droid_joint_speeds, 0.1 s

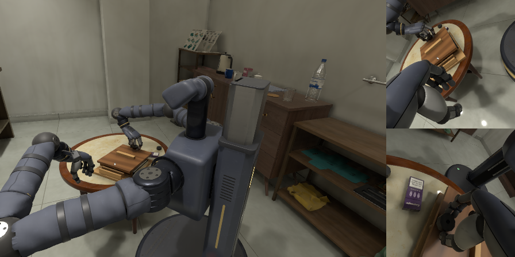R joints 93 27 -105 57 118 -113 -151, 545 -241 549, -1 2 -100, -100 -3 1, 35, tips 15 22 124, 24 71 126, 7 72 125, -10 40 66, -21 39 60. L joints 85 64 -72 115 113 -71 -34, 432 184 647, 0 0 -100, -10 99 0, 36, tips 15 -21 124, 21 -72 126, 4 -72 126, -12 -73 122, -28 -75 109. Torso joints 282. Base. Camera -225 621 1199, 38 -83 -41, -89 -45 9

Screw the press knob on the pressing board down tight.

[0.00, -0.02, 0.00, 0.04, -0.10, -0.04, -0.21, 0.73, 0.000, 0.000, 0.000, 0.000, -0.020, 0.005, 0.005, -0.017, 0.005, 0.000, 0.000, 0.000, 0.000, 0.000, 0.000, 0.01, -0.01, 0.00, -0.01, 0.00, -0.01, 0.01, 0.62, 0.000, 0.000, 0.000, 0.000, 0.000, 0.000, 0.000, 0.000, 0.000, 0.000, 0.000, 0.000, 0.000, 0.000, 0.000, -0.004, 0.000, 0.000, 0.00]
